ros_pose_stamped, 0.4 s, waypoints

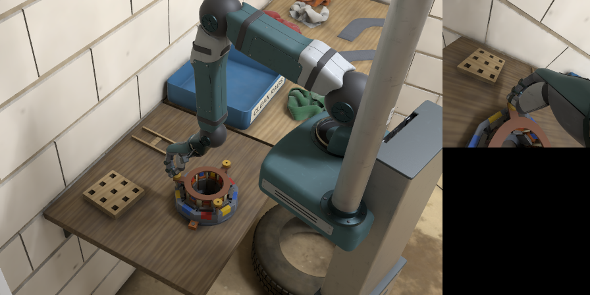R 499 113 103, -3 20 -98, 99 -8 -5, 0, tips 27 48 118, 24 55 124, 5 61 124. Base. Camera -301 812 1214, 48 -55 -68, -72 -70 5
pose: {position: {x: 0.4989, y: 0.1128, z: 0.1029}, orientation: {x: -0.734, y: -0.671, z: -0.056, w: 0.087}}
gripper: {position: 0.0000}
thumb: {thumb_x: 0.0266, thumb_y: 0.0482, thumb_z: 0.1182}
index: {index_x: 0.0238, index_y: 0.0555, index_z: 0.1242}
middle: {middle_x: 0.0050, middle_y: 0.0610, middle_z: 0.1245}
base: {forward: 0.0000, left: 0.0000, turn_left: 0.000}

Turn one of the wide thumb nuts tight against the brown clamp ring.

pose: {position: {x: 0.4937, y: 0.1101, z: 0.1018}, orientation: {x: -0.736, y: -0.669, z: -0.052, w: 0.089}}
gripper: {position: 0.0034}
thumb: {thumb_x: 0.0192, thumb_y: 0.0319, thumb_z: 0.1226}
index: {index_x: 0.0232, index_y: 0.0632, index_z: 0.1255}
middle: {middle_x: 0.0066, middle_y: 0.0631, middle_z: 0.1238}
base: {forward: -0.0002, left: 0.0000, turn_left: 0.000}
